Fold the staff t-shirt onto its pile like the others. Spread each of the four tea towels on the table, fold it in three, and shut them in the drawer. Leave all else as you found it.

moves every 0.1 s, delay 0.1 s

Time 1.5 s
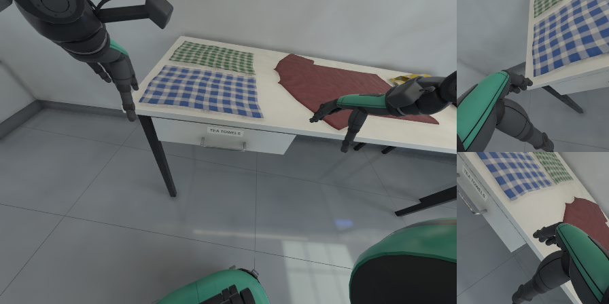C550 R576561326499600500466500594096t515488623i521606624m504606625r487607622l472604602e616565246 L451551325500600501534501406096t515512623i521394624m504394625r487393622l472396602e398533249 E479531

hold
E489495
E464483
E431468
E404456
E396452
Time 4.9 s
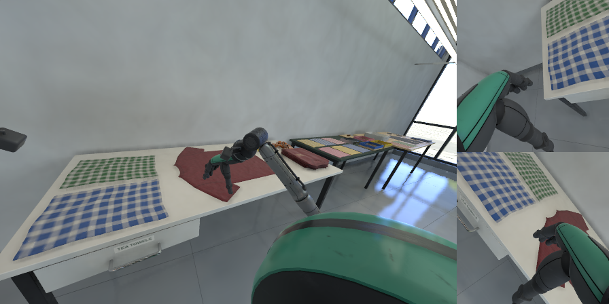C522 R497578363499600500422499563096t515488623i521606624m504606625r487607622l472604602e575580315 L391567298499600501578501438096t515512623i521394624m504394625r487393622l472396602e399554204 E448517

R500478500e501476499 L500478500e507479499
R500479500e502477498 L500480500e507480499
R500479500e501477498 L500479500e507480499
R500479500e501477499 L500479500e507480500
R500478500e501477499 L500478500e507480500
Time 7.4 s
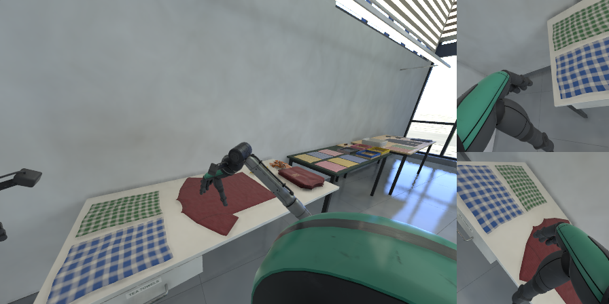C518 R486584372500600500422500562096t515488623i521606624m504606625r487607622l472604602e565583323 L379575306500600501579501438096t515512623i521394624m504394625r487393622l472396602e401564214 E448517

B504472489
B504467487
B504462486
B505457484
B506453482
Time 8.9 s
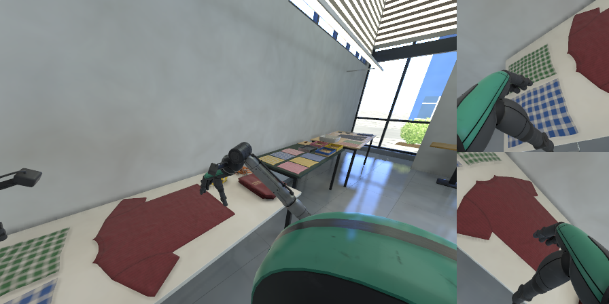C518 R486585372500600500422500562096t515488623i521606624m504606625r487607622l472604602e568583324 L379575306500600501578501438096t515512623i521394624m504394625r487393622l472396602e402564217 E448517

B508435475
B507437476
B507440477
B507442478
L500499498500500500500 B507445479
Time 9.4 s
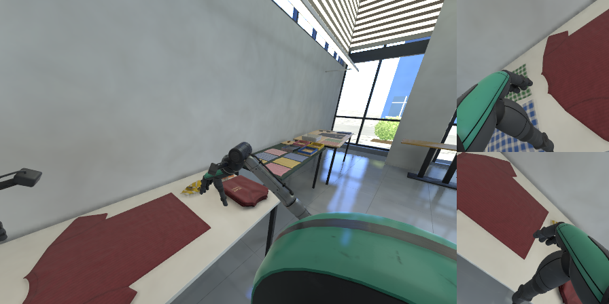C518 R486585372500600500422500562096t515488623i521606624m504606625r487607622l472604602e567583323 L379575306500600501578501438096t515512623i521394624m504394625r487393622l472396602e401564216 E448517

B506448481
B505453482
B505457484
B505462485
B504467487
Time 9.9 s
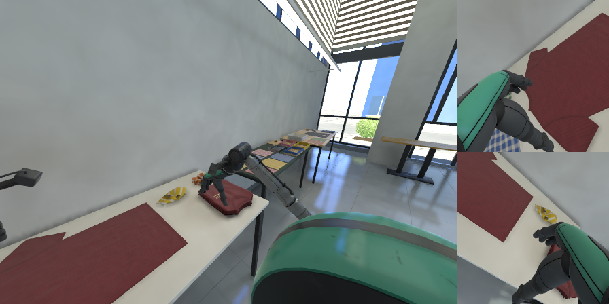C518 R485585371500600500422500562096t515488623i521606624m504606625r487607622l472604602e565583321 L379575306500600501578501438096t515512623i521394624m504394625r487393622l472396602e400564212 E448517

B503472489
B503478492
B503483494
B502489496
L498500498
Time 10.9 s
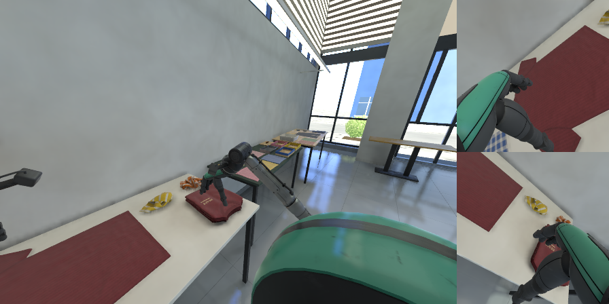C518 R486584372500600500422500562096t515488623i521606624m504606625r487607622l472604602e565583322 L379575306500600501579501438096t515512623i521394624m504394625r487393622l472396602e400564214 E448517

hold
hold
hold
E501501
E515514
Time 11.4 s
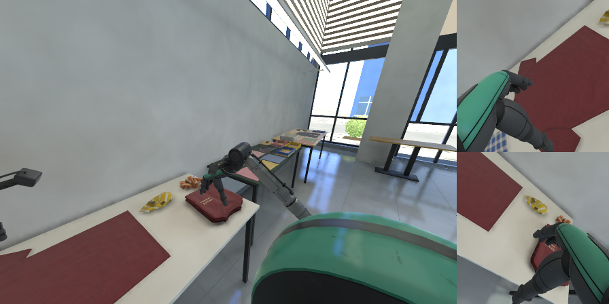C518 R486585372500600500422500562096t515488623i521606624m504606625r487607622l472604602e565583322 L379575306500600501578501438096t515512623i521394624m504394625r487393622l472396602e400564213 E448517

E542538
E578569
E610598
E632617
E638623
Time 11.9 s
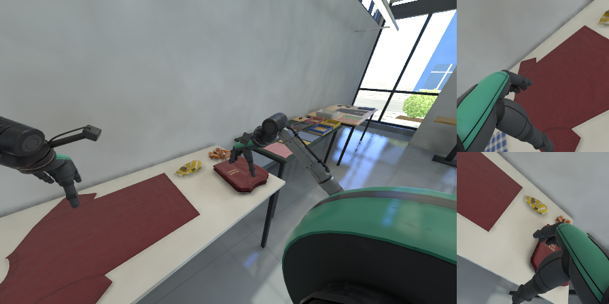C534 R531577370500600500445500583096t515488623i521606624m504606625r487607622l472604602e592575298 L410568340500600501556501417096t515512623i521394624m504394625r487393622l472396602e401557246 E466533

E627613
E602591
E565558
hold
hold
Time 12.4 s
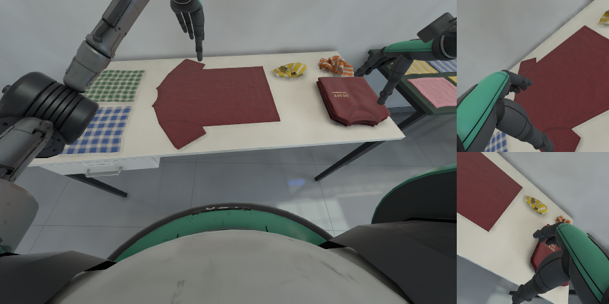C563 R603567338500600500498500600096t515488623i521606624m504606625r487607622l472604602e616565245 L484557377500600501503501400096t515512623i521394624m504394625r487393622l472396602e426547302 E498562

hold
hold
hold
hold
R498502505t500502501i500498501m500498500r500498500l500499501 L497503497t500498501i500502501m500502500r500502500l500501501
R496505511t500507501i500493501m500492500r500492500l500495503 L492508493t500493501i500507501m500508500r500508500l500505503
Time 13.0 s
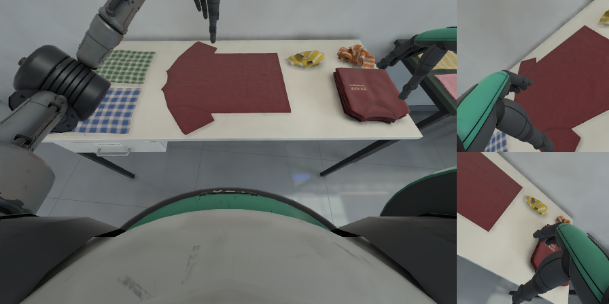C564 R605567336500600500500500600096t515488623i521605624m504606625r487606622l472604602e616565243 L488557378500600501500501400096t515512623i521395624m504394625r488394622l472396602e428546304 E500563

R491511521500499500500t500511501i500489501m500488500r500488500l500492504 L485516488500501500500t500489501i500511501m500512500r500512500l500508504
R487516530500498500500t500512500i500487500m500488500r500488500l501492504 L478524483t500488500i500513500m500512500r500512500l500508504
R484521538500498500500t500512500i500489500m500488500r500488500l501492504 L473531479500502500500t500488500i500511500m500512500r500512500l501508504
R482525542501498500500t500512500i500489500m500488500r500488500l500492503 L471535477499502500500t500488500i500511500m500512500r500512500l501507503
R481528542501498500500t500514500i500488500m500488500r500488500l500491502 L472537478499502500500t500486500i500512500m500512500r500512500l500510502
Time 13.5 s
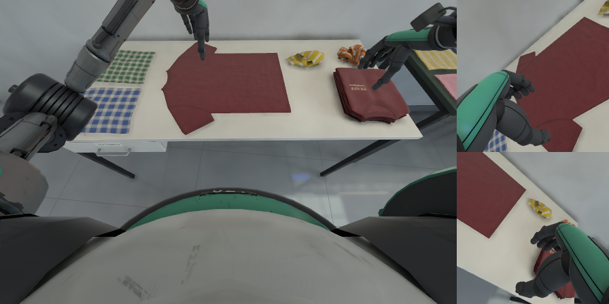C564 R600575349500600499498501600070t515504624i521589625m504589625r488589622l473593608e616562250 L478568370500600501498501400069t515496624i521411625m504411625r488410622l472407608e418554298 E500563

R481530540501497500500t500513500i500489500m500488500r500488500l500489501 L473538479t500487500i500512500m500512500r500512500l500512501
R482531537t500503500i500499500m500499500r500495500l500492500 L475539480499502500500t500497500i500501500m500501500r500505500l500508500
R482532535501498500500t501514498i500493499m500496499r500495500l500492500 L476540481t501486498i500506499m500504499r500505500l500507500
R482534532501497500500t500501500i500496500m500496500l500498500 L478540484500502500500t500499500i500503500m500504500l500501500e475508472
R481535530i500499500m500499500l500497500 L480540486500502500500i500502500m500501500l500503500e478505474
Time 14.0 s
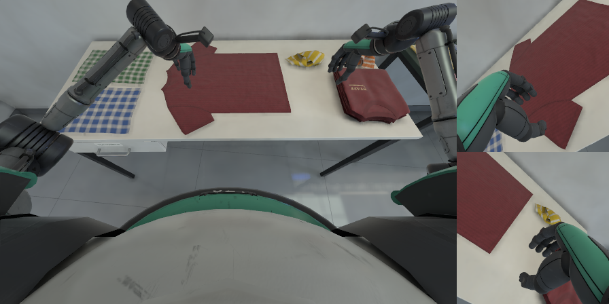C564 R590590369500600499493501600041t516521624i521576625m504578625r488576622l472579609e608566265 L465588360501600500495500400041t516479624i521424625m504422625r488423622l473421609e402563283 E500563

R482536527501498500500t500511498i500493499m500495499 L482541488t500489498i500508499m500504499
R482537524501498500500t500499500i500499500m500499500 L483542491499502500500t499500500i500501500m500501500l500501500
R483538520501497500500t500507499i500495500m500497500 L485542494t500493499i500504500m500503500
R483539517501497500500t500493502i500503501m500500501 L487542496500502500500t500507501i500497501m500500501
R483541516t500495501 L488544497500502500500t500505501
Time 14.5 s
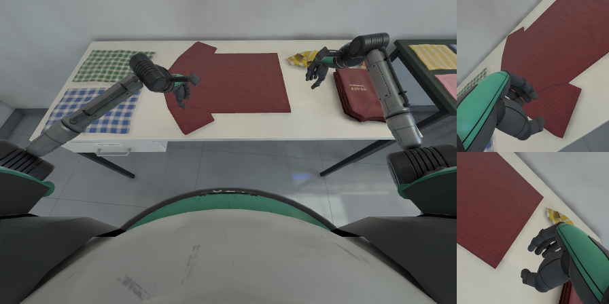C564 R581611381500600499488501599033t515524624i521571625m504574625r488575622l472577609e595572275 L456611355500600500492500400033t515475623i521428625m504426625r488425622l473423609e393567269 E500563

R483543514501498500500i500503500 L489544498500502500500i500497500
R484545512501498500500t500498500 L490545499500502501500
R485546511501498500500 L492545499501502500500
R486543508501498500500 L494542499501502500500e503507495
R488538506 L495537499
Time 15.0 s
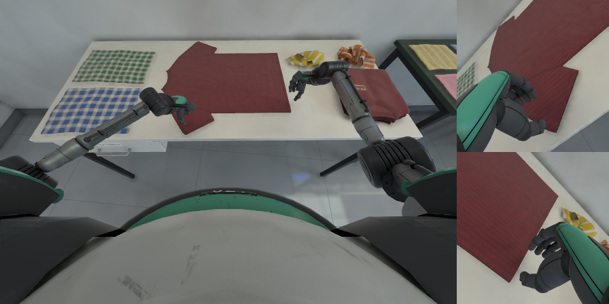C564 R573634387500600500485500599040t515519625i521574625m504574626r488575622l472577609e584575281 L451634354500600500488500401040t515480624i521425625m504426625r488425622l473423609e394572265 E500563

R491528503500499500500 L497526500500501500500
R494517501 L498517499
R498507500 L499507500
hold
R500500500
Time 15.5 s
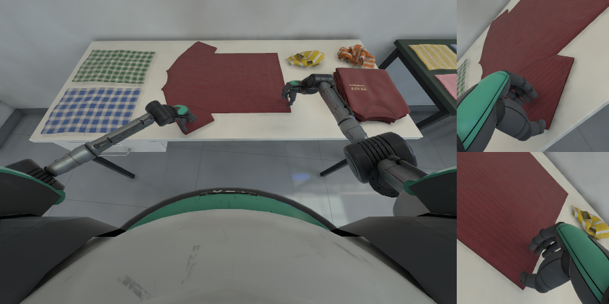C564 R570642388500600500484500599040t515519625i521574625m504574626r488575622l472577609e580576283 L451642354500600500487500401040t515480624i521425625m504426625r488425622l473423609e396573264 E500563

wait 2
R500501500 L500501500
R500503500 L500503499
R500506501 L500506499
R500508501 L500509500
R500510501 L500510500
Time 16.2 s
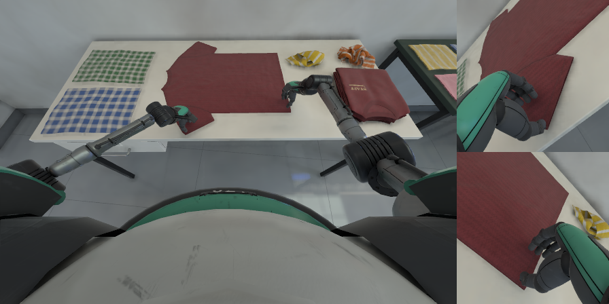C564 R570644388500600500484500599040t515519625i521574625m504574626r488575622l472577609e579576284 L450644354500600500487500401040t515480624i521425625m504426625r488425622l473423609e396574264 E500563

R500509501 L500509500
R500507501 L500507500
R500505500 L500504500
L500502500
hold
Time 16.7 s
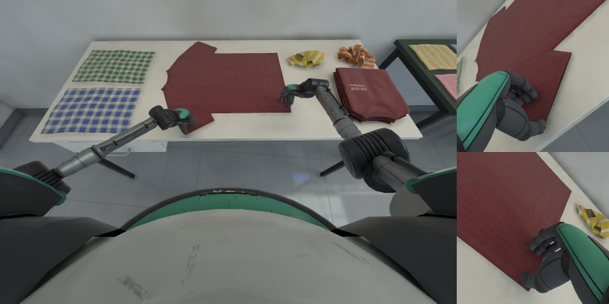C564 R570648389500600500484500599040t515519625i521574625m504574626r488575622l472577609e577575285 L450648354500600500487500401040t515480624i521425625m504426625r488425622l473423609e398575264 E500563

hold
hold
R500502500 L500502500
R500503500 L500503500
R500502500 L500503499
hold
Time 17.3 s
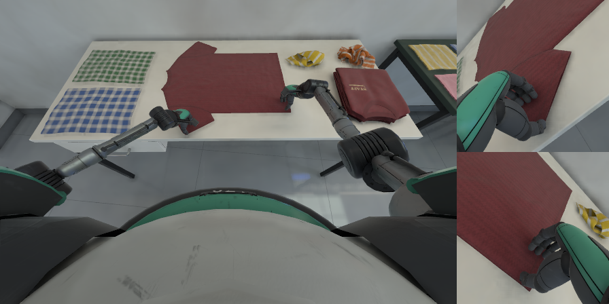C564 R570649389500600500484500599040t515519625i521574625m504574626r488575622l472577609e576575285 L450649354500600500487500401040t515480624i521425625m504426625r488425622l473423609e398576264 E500563

hold
hold
R500502500 L500501500
R500503500 L500502500
R500502500
hold
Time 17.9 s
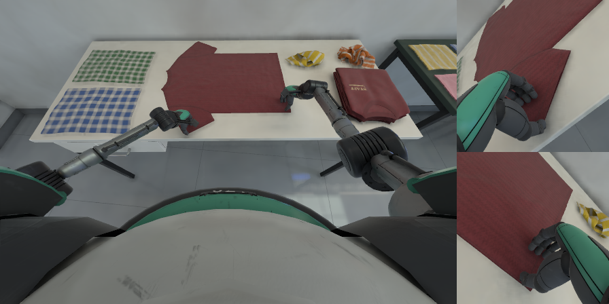C564 R570650389500600500484500599040t515519625i521574625m504574626r488575622l472577609e576575286 L450650354500600500487500401040t515480624i521426625m504426625r488425622l473423609e398576264 E500563

hold
R500501500 L500502500
R500502500 L500503500
R500502500
hold
hold
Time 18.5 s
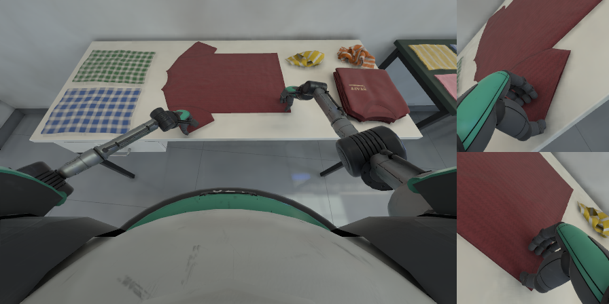C564 R570651389500600500484500599040t515519625i521574625m504574626r488575622l472577609e575575286 L451650354500600500487500401039t515481624i521426625m504426625r488425622l473423609e398576264 E500563

hold
R500501500
R500503500
hold
Lm500499501
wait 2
R500502500 Li501499501m500498500
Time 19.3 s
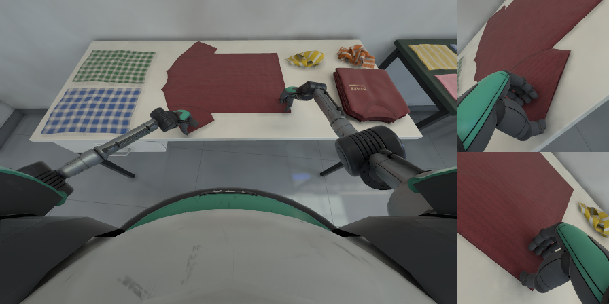C564 R570651389500600500484500599040t515519625i521574625m504574625r488575622l472577609e575575286 L451650354500600500487500401039t515481624i521426625m504426625r488425622l473423609e398576264 E500563

R500503500 L500503499
Lt500501500
Rm500501500
Li500499500
Lt500499500
Rt500504500i500498500m500498500r500497500l500497500 Lt500497500i500504500m500502500r500503500l500502500
R500502500t500506500i500495500m500496500r500495500l500495500 Lt500495500i500506500m500504500r500505500l500504500
Rr500495500l500495500 Lt500495500m500505500r500505500
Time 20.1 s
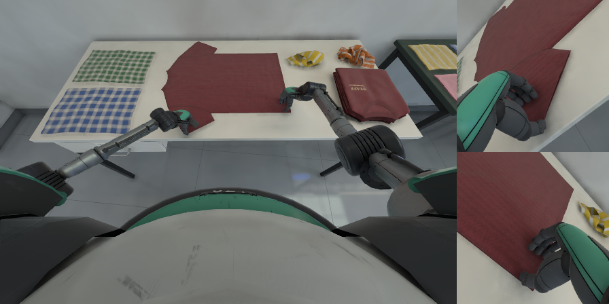C564 R570652389500600500484500599038t515521625i521573625m504573625r488573622l472575609e575574287 L451650354500600501487501401038t515479624i521427626m504426625r488427622l473424609e398576264 E500563

R500502500t500505500i500495500m500496500r500495500l500495500 Lt500495500i500507499m500504500r500505500l500504500
Rt500505500i500495500m500496500r500495500l500495500 Lt500496500i500507499m500505500r500505500l500504500
Rt500505500i500495500m500496500r500495500l500495500 Lt500496500i500506500r500505500l500504500
Rt500505500i500495500m500496500r500495500l500495500 Lt500496500i500505500m500504500r500505500l500505500
Rt500505500i500494500m500496500r500495500l500495500 Lt500495500i500505500m500504500r500505500l500505500
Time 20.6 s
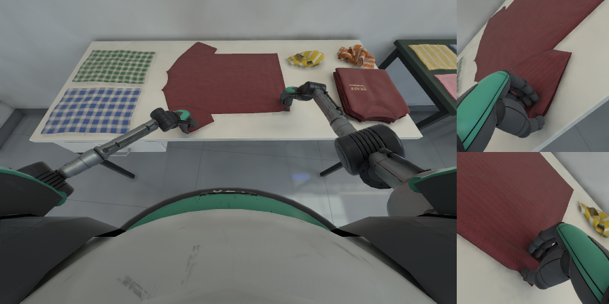C564 R570652389500600500484500599024t515528625i521567626m504567625r488565622l472567609e575574287 L451650355500600501487501401024t515473625i521434626m504433625r488435622l472430609e399576264 E500563

Rt500505500i500494500m500496501r500495500l500495500 Lt500495500i500506500m500504500r500505500l500506500
Rt500505500i500494500m500496501r500494500l500495500 Lt500495500i500506500m500504500r500505500l500506500
Rt500506500i500493500m500495500r500494500l501494500 Lt500495500i500506500m500504501r500505500l500506500
Rt500506500i500493500m500494500r500494500l501494500 Lt500495500i500507499m500504500r500505500l500506500
Rt500506499i500493499m500494499r500494500l500494500 Lt500495500i500507499m500505500r500505500l500506500
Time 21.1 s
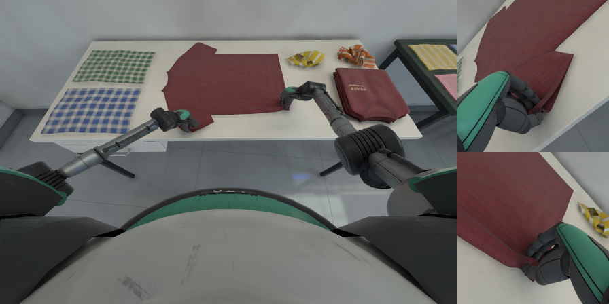C564 R570652389500600500484500599010t515535625i521559626m504560626r488557622l472559609e575574287 L451650355500600501487501401010t515466625i521441626m504439626r488442622l472439610e399576264 E500563

Rt500506499i500492499m500495500r500494500l500495500 Lt500495500i500507500m500505500r500505500l500506500
Rt500506500i500493499m500495500r500494500l500495500 Lt500495500i500506500m500505500r500506500l500506500
Ri500493499m500495500r500495499l500495500 Lt500494500i500507499m500505500r500506500l500506500
Ri500497499m500494499 Lt500493500i500507498m500506500r500505500l501505499
Rt500503498m500493499 Li500504499m500506500
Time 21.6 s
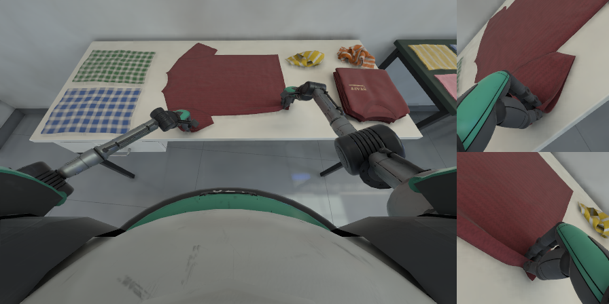C564 R570651389500600500484500599002t515538626i522554627m504555626r487548622l472551610e575574287 L451650355500600501487501401000t515461626i522447626m504445626r488451622l472449610e399576265 E500563

Rt500507498i499495499m500498499r500499500 Lt500497498m500506499
Rt501521493i499489496m500495497 Lt500489496i499508497m500505498
Rt503534486i498483493m501493496 Lt502474491i498515494m500508496
Rt505541479i497477489m501489494 Lt504461483i497521490m501510494
Lt505458480i496523489m501511494
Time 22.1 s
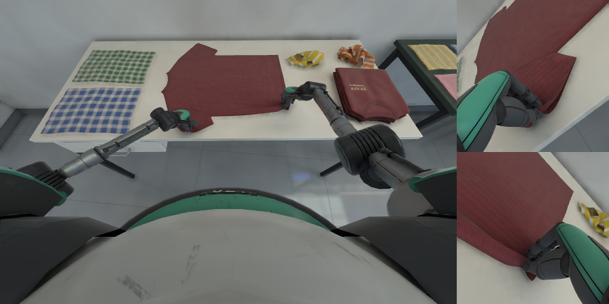C564 R570651389500600500484500599000t515538626i522552626m504554626r487548622l472549609e575574287 L451650355500600500487500401000t514460626i523450626m503449626r488453622l473451609e399576265 E500563

Li495522489
hold
Li497523489
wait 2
R500501499 L499500500
R500499499 L498497500
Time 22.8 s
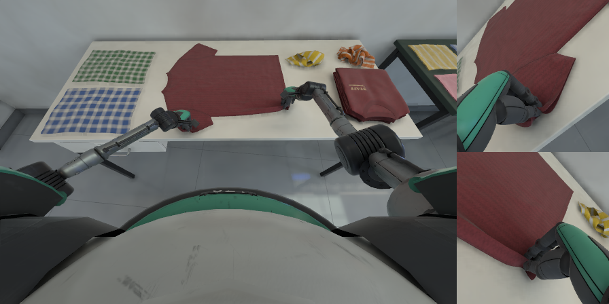C564 R570651389500600500484500599000t515539626i522552626m504554626r487548622l472549609e575574287 L451650354500600500487500401000t513458625i522449626m501449626r488453622l473451609e398576265 E500563

R500494498 L499490500
R500490497 L500482499
R500488494 L500477497
R501489491t505537480 L500477496
R500491486 L500479492
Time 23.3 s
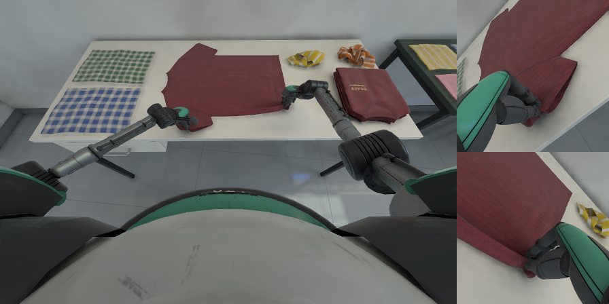C564 R570648387500600500484500599000t515541625i522552626m504553626r487547622l472549609e578576283 L451644353500600500487500401000t513458625i522449626m501449626r488453622l473451609e396574264 E500563

R500492482 L501480487
R500494476 L500482480
R500494473 L500484475
R500496470 L500487473
R499497472500499500500 L500490474
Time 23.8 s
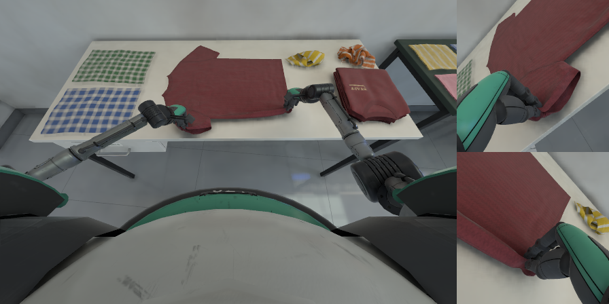C564 R570644378500600500484500599000t514541625i522552626m504553626r487547622l472549609e586581272 L451634346500600500487500401000t513458625i522449626m501449626r488453622l473451609e390570259 E500563

R500500478 L500494481
R500500486 L501497487e493493496
R500500494 L500499494
R500500498
hold
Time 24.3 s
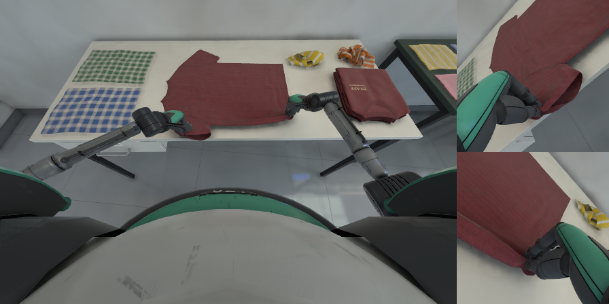C564 R570643368500600500483500599000t514541625i522552626m504553626r487547622l472549609e591583263 L451631337500600500487500401000t513458625i522449626m501449626r488453622l473451609e385566255 E500563

hold
hold
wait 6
R500500496 L500499496500501500500
R500499492 L500498492500502500500
R500499485 L500496484500503500500
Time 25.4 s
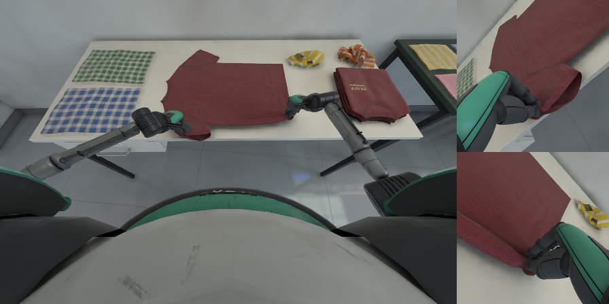C564 R570643367500600500483500599000t514541625i522552626m504553626r487547622l472549609e591583262 L451631336500600500486500401000t513458625i522449626m501449626r488453622l473451609e385566255 E500563

R500498479 L500494478500505500500
R499498473 L500493472500506500500
R500497470 L501492470500506500500
R499498470 L501493469500506500500
R500498470 L500493470500507500500
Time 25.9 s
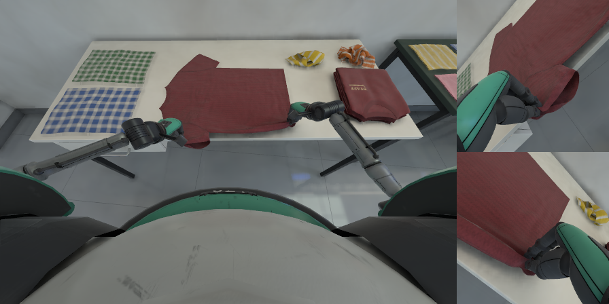C564 R570642354500600500483500599000t514541625i522552626m504553626r487547622l472549609e598583249 L451627322500600500476500403000t513457625i522449626m501449626r488453622l473451609e379558248 E500563

R500498473 L500493472499507500500
R500498475 L500494475499506500500
R500499482 L501496481
R499500488 L500497488500502500500t507461480
L500498494
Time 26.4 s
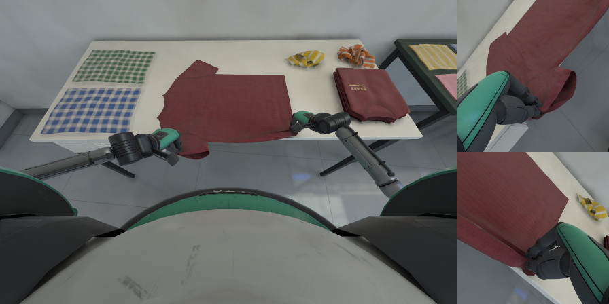C564 R570642343500600501483499599000t514541625i522552626m504553626r487547622l472549609e602582240 L451625311500600500468500405000t513457625i522449626m501449626r488453622l473451609e375550244 E500563

hold
hold
hold
hold
hold
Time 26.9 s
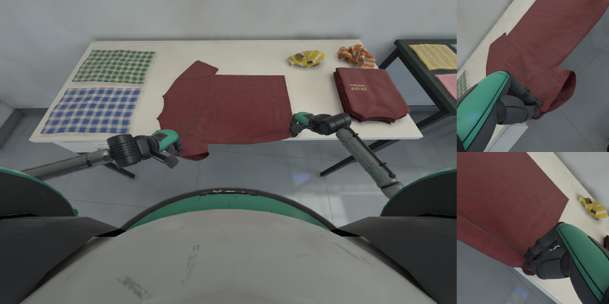C564 R570642343500600500483500599000t514541625i522552626m504553626r487547622l472549609e602582240 L451625311500600500468500405000t513457625i522449626m501449626r488453622l473451609e374550244 E500563

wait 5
R501498500 L500498503
R501496500 L500496507
R501492502 L500492515500499500500
R500490503 L500488521500498500500
R500488505 L499485527500498500500
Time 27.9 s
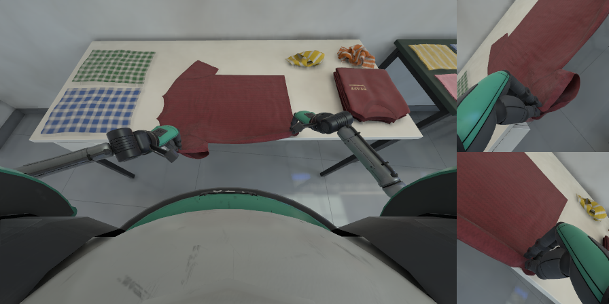C564 R571639344500600500483500599000t514541625i522552626m504553626r487547622l472549609e602581240 L451622316500600500469500405000t513457625i522449626m501449626r488453622l473451609e375551246 E500563

R500488506 L499484530500497500500
R500488508 L500484532500497500500
R500490509 L500485533500497500500
R500492510 L499484534500497500500
R500492511 L500484533500497500500
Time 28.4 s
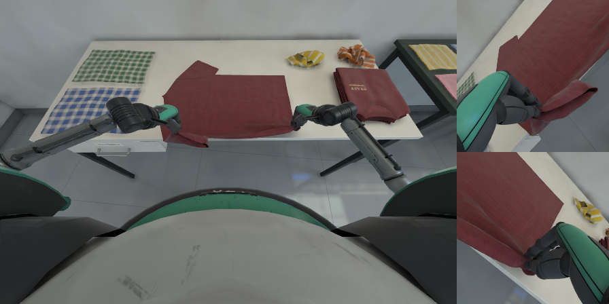C564 R571634348500600500483500599000t514541625i522552626m504553626r487547622l472549609e603580244 L451614332500600500474500404000t513457625i522449626m501449626r488453622l473451609e379557254 E500563

R500493512 L500485533501497500500
R500494512 L499487534501497500500e512506521
R500496513 L499492535500496500500
R500499513 L499496535500496500500
R500500513 L500500535500497500500
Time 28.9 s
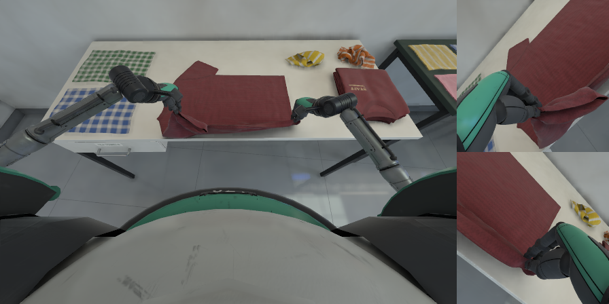C564 R570632354500600500483500599000t514541625i522552626m504553626r487547622l472549609e601581250 L451609350500600499479499402000t513457625i522449626m501449626r488453622l473451609e386562264 E500563

R500500513 L500501536501497500500
R500500513 L500501536501497500500
R500500513 L499502536501497500500
R500501513 L499504535501497500500
R500503512 L499508535501497500500
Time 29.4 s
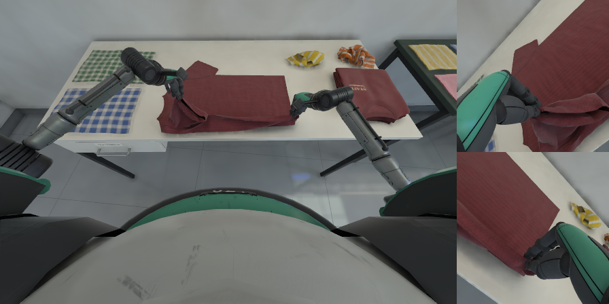C564 R570632361500600500483500599000t514541625i522552626m504553626r487547622l472549609e598581256 L450610368500600500484500401000t513457625i522449626m501449626r488453622l473451609e396565275 E500563

R500505512 L500512534501496500500
R500506512 L500515533501496500500
R500508512 L500518531501497500500
R501508511 L499520529501497500500
R500510509 L499522528501497501500
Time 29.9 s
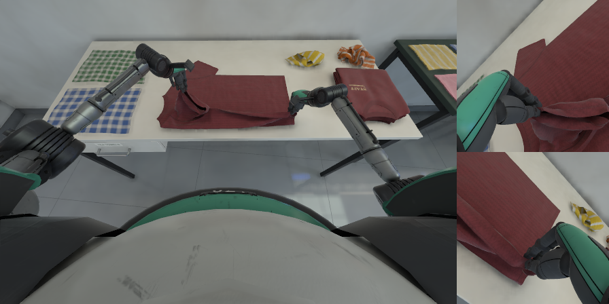C564 R570636367500600500483500599000t514541625i522552626m504553626r487547622l472549609e594582261 L450618385501600500490500401000t513457625i522449626m501449626r488453622l473451609e408567285 E500563

R500510509 L499525526501496501500
R500512508 L500527524501496500500
R500512508 L500530521501496500500
R500513507 L500531517501496500500
R501512506 L500532514501496500500
